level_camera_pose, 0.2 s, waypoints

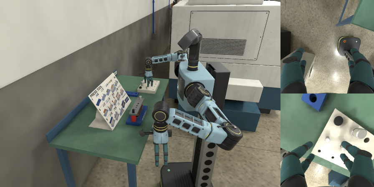R 58 788 1677, 0 100 0, -25 1 97, 70, tips 19 -43 131, 19 43 131, -19 43 131, -19 -43 131. L 72 656 658, 0 100 0, -1 0 100, 112, tips 19 66 131, 19 -66 131, -19 -66 131, -19 66 131. Base. Camera 1738, -1 47 88, 100 3 0
R515697669500600500475501597070t500500500i500500500m500500500r500500500 L518664415500600500499500600112t500500500i500500500m500500500r500500500 B500500500

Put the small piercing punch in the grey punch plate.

R514698670500600500475500597071t500499500 L518664414
